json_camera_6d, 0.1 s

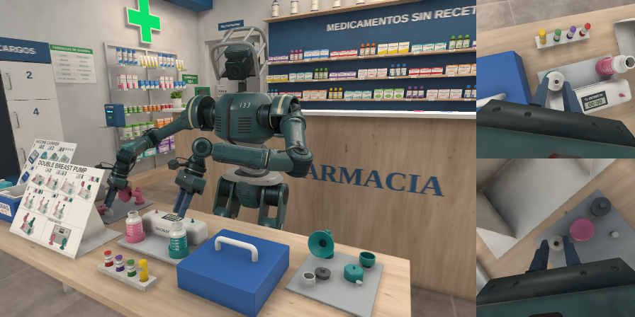R -550 189 1213, -34 94 -4, -56 -18 81, 28. L -182 162 887, -35 94 -3, -56 -18 81, 28. Base. Camera 522, -2 -97 -23
{"right": {"position": [-0.550, 0.189, 1.213], "rotation": [-0.752, -0.298, -0.588, -0.562, -0.176, 0.808], "gripper": 0.028}, "left": {"position": [-0.182, 0.162, 0.887], "rotation": [-0.753, -0.297, -0.588, -0.561, -0.179, 0.808], "gripper": 0.028}, "base": [0.000, 0.000, 0.000]}

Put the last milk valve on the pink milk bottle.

{"right": {"position": [-0.550, 0.204, 1.216], "rotation": [-0.751, -0.300, -0.588, -0.562, -0.176, 0.808], "gripper": 0.000}, "left": {"position": [-0.134, 0.143, 0.881], "rotation": [-0.891, -0.302, -0.339, -0.285, -0.209, 0.936], "gripper": 0.046}, "base": [0.000, 0.000, 0.000]}
